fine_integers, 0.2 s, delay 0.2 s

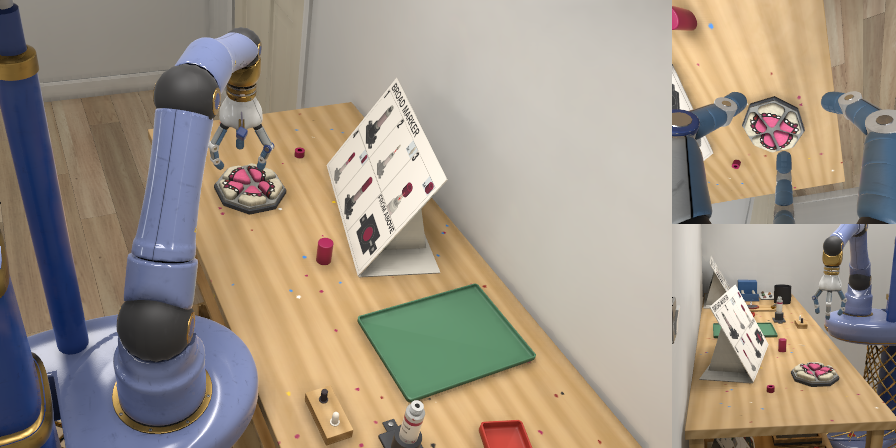R 337 452 207, 0 0 -100, -68 73 0, 82, tips 0 -48 146, 42 24 146, -43 25 147. Base. Camera -51 -707 1053, 37 67 -64, 91 -40 10
33681,45156,20719,-11491,29232,-59,8158,0,-4837,14648,4199,2405,14639,-4296,2480,14656,0,0,0

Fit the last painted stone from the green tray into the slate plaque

done
